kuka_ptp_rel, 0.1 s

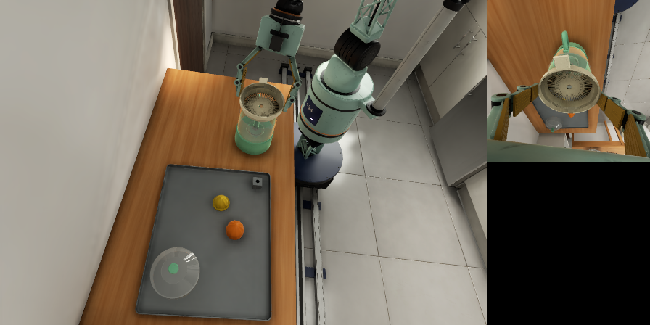R joints -6 4 129 28 31 -60, 592 146 242, 29 28 -92, -69 72 0, 147. Torso joints 25. Base. Camera 1009 666 903, -32 -42 -85, -88 46 10

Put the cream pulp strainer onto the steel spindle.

PTP_REL {A1 0.10, A2 0.07, A3 0.22, A4 0.27, A5 -0.23, A6 -0.39}
GRIP(137.3)
